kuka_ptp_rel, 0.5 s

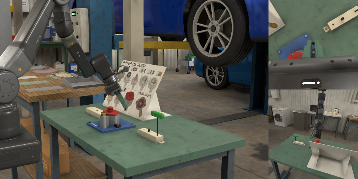R joints -19 46 99 -55 24 -87, 627 81 919, 43 -20 -88, -42 -91 0, 9. Torso joints 494. Base. Camera -172 -1338 1298, 51 84 -19, 86 -52 -1

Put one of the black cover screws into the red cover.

PTP_REL {A1 -11.05, A2 -1.22, A3 0.25, A4 0.52, A5 1.01, A6 0.39}
GRIP(0.3)
